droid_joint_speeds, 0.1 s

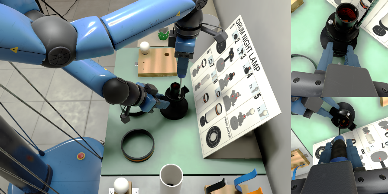R joints -28 46 51 1 -98 -140, 610 74 1048, -2 1 -100, 19 98 1, 29. L joints -34 10 67 -46 -63 81, 550 69 881, 61 36 -71, 50 -86 0, 28. Torso joints 832. Base. Camera 525 -444 1554, -4 62 -78, 100 1 -5

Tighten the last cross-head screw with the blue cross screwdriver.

[0.01, 0.02, -0.10, 0.02, 0.11, 1.83, 0.79, 0.01, 0.02, -0.04, 0.00, 0.02, 0.00, 1.00, -0.001, 0.000, 0.000, 0.00]
